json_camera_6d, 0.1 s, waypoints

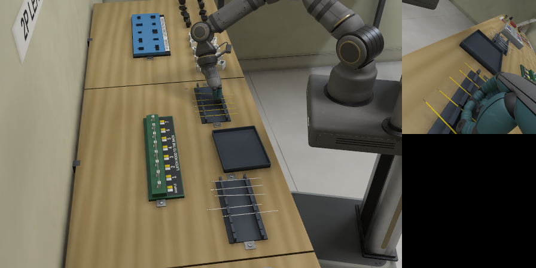R 53 -107 1460, 12 76 64, 13 62 -77, 0, tips 15 33 90, 16 42 91, 6 36 59. Base. Camera 1647, 0 -78 -63
{"arm": {"position": [0.053, -0.107, 1.460], "rotation": [0.984, -0.174, 0.025, 0.130, 0.623, -0.771], "gripper": 0.000, "thumb": [0.015, 0.033, 0.090], "index": [0.016, 0.042, 0.091], "middle": [0.006, 0.036, 0.059]}, "base": [0.000, 0.000, 0.000]}

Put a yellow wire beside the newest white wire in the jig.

{"arm": {"position": [0.047, -0.127, 1.429], "rotation": [0.981, -0.183, -0.063, 0.067, 0.626, -0.777], "gripper": 0.000, "thumb": [0.015, 0.037, 0.089], "index": [0.017, 0.039, 0.089], "middle": [0.006, 0.036, 0.056]}, "base": [0.000, 0.000, 0.000]}
